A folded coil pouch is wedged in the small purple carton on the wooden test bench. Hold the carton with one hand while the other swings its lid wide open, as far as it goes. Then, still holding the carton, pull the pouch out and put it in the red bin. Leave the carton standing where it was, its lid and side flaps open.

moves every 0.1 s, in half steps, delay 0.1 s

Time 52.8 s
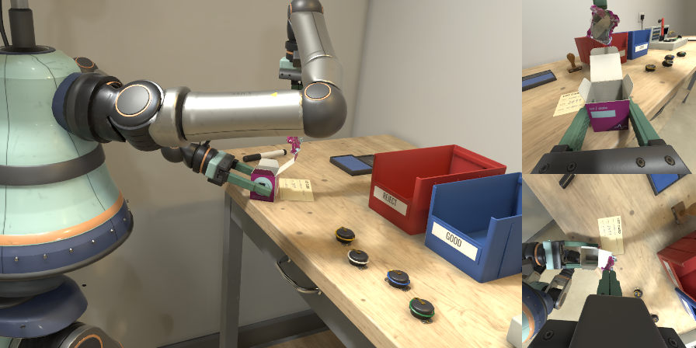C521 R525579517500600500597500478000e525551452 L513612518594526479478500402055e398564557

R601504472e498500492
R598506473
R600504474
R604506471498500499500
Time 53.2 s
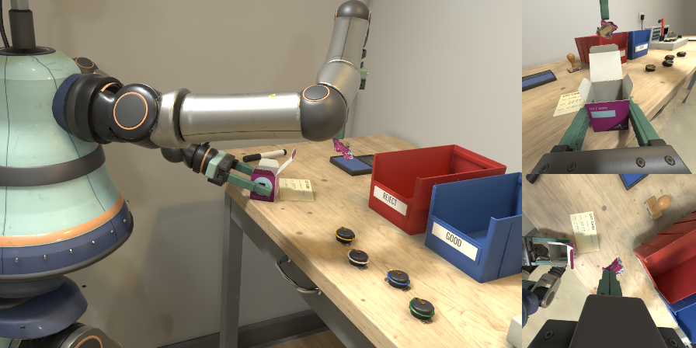C521 R547580511499600501597501478000e524551450 L513613518594526479478500402055e398564557

R605506472
R600508474
R567506483
R526502494
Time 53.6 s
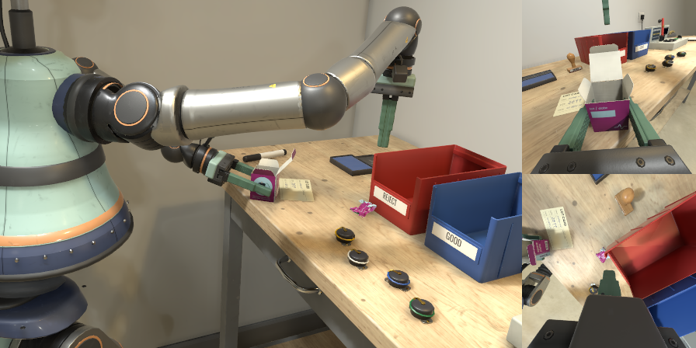C521 R569581504499600500597501477000e525547455 L513613518594526479478500402055e398564557

hold
hold
hold
R497502501500504500540
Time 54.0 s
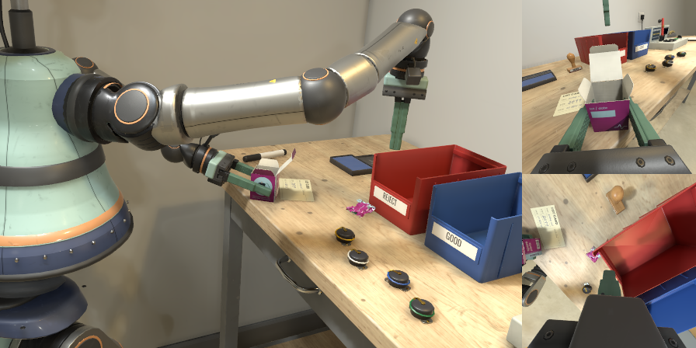C521 R572582504500600500597500478000e525546456 L513613518594526479478500402055e398564557

R495506502500512500540
R490512501500520500540
R485516503500528500540
R483518502500534500540
